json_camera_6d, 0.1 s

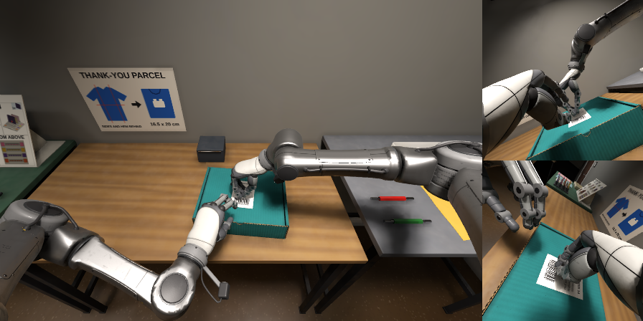R 6 109 680, -5 78 63, -97 -19 17, 0, tips 18 47 133, 25 58 136, 6 54 134, -11 55 131. L -29 147 568, 36 2 93, -8 100 1, 23, tips 15 -31 134, 26 -70 135, 7 -70 135, -11 -43 71. Base. Head 0 42. Camera 1444, 0 -74 -67
{"right": {"position": [0.006, 0.109, 0.680], "rotation": [-0.251, 0.599, -0.761, -0.967, -0.194, 0.166], "gripper": 0.000, "thumb": [0.018, 0.047, 0.133], "index": [0.025, 0.058, 0.136], "middle": [0.006, 0.054, 0.134], "ring": [-0.011, 0.055, 0.131]}, "left": {"position": [-0.029, 0.147, 0.568], "rotation": [0.928, 0.080, -0.364, -0.081, 0.997, 0.014], "gripper": 0.023, "thumb": [0.015, -0.031, 0.134], "index": [0.026, -0.070, 0.135], "middle": [0.007, -0.070, 0.135], "ring": [-0.011, -0.043, 0.071]}, "base": [0.000, 0.000, 0.000], "head": [-0.002, 0.732]}

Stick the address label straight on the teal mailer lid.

{"right": {"position": [0.004, 0.117, 0.674], "rotation": [-0.250, 0.597, -0.762, -0.967, -0.193, 0.166], "gripper": 0.000, "thumb": [0.018, 0.048, 0.132], "index": [0.025, 0.056, 0.135], "middle": [0.006, 0.054, 0.135], "ring": [-0.011, 0.056, 0.131]}, "left": {"position": [-0.030, 0.147, 0.568], "rotation": [0.928, 0.080, -0.364, -0.081, 0.997, 0.014], "gripper": 0.023, "thumb": [0.015, -0.031, 0.134], "index": [0.025, -0.070, 0.135], "middle": [0.007, -0.071, 0.135], "ring": [-0.011, -0.044, 0.071]}, "base": [0.000, 0.000, 0.000], "head": [-0.001, 0.733]}
